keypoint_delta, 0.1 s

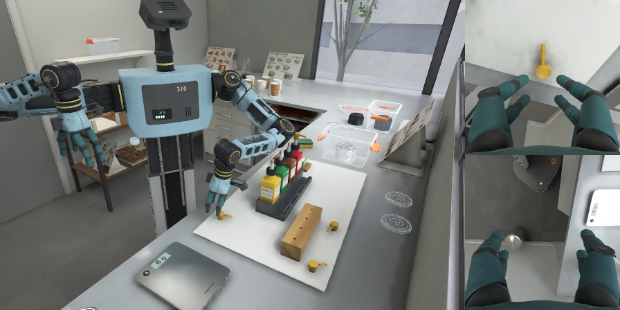R -427 365 725, 0 100 0, 84 0 -54, 112, tips 19 -66 131, 19 66 131, -19 66 131, -19 -66 131. L -59 607 810, -20 98 4, -21 0 -98, 41, tips 19 28 131, 19 -28 131, -19 -28 131, -19 28 131. Base. Camera 667, 0 45 89, 100 0 0

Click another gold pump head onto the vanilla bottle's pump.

R500500500500500500500500500i500500500m500500500r500500500 L501515499501501508498501493t500497500i500504500m500504500r500496500 B500500500
